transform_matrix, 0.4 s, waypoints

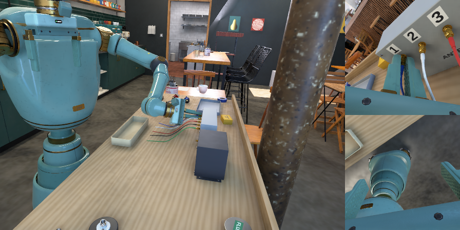R 385 -224 1161, 0 0 -100, 0 -100 0, 110. L 612 257 921, 77 61 -20, 18 -49 -85, 8. Base. Camera 947 -591 1255, -45 82 -35, 87 50 5
right matrix: 1.000 0.000 0.003 0.385 0.000 -1.000 0.000 -0.224 0.003 0.000 -1.000 1.161; gripper: 0.110
left matrix: 0.619 0.177 0.765 0.612 -0.616 -0.494 0.613 0.257 0.487 -0.851 -0.197 0.921; gripper: 0.008
base: 0.000 0.000 0.000

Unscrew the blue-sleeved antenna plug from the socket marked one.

right matrix: 1.000 0.000 0.002 0.385 0.000 -1.000 0.000 -0.223 0.002 0.000 -1.000 1.161
left matrix: 0.458 0.314 0.832 0.611 -0.143 -0.897 0.418 0.259 0.878 -0.310 -0.365 0.921; gripper: 0.005
